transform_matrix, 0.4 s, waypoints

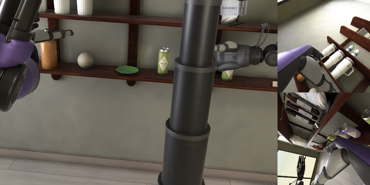R 356 -365 220, 23 97 8, 92 -20 -33, 168, tips 26 -18 216, 37 182 218, 7 183 219, -22 184 213, -49 181 180. L 711 213 310, 41 -90 17, -86 -44 -24, 168, tips 26 18 216, 37 -182 218, 7 -183 219, -22 -184 213, -49 -181 180. Camera -628 658 592, 75 -53 -40, -56 -83 5
right matrix: 0.308 0.922 0.234 0.356 -0.149 -0.196 0.969 -0.365 0.940 -0.333 0.077 0.220; gripper: 0.168; thumb: 0.026 -0.018 0.216; index: 0.037 0.182 0.218; middle: 0.007 0.183 0.219; ring: -0.022 0.184 0.213; little: -0.049 0.181 0.180
left matrix: -0.290 -0.865 0.410 0.711 0.052 -0.442 -0.896 0.213 0.956 -0.239 0.173 0.310; gripper: 0.168; thumb: 0.026 0.018 0.216; index: 0.037 -0.182 0.218; middle: 0.007 -0.183 0.219; ring: -0.022 -0.184 0.213; little: -0.049 -0.181 0.180

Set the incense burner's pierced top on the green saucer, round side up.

left matrix: -0.290 -0.865 0.410 0.711 0.052 -0.442 -0.896 0.213 0.956 -0.239 0.173 0.311; gripper: 0.163; index: 0.033 -0.182 0.218; middle: 0.007 -0.149 0.216; ring: -0.022 -0.166 0.215; little: -0.049 -0.177 0.182
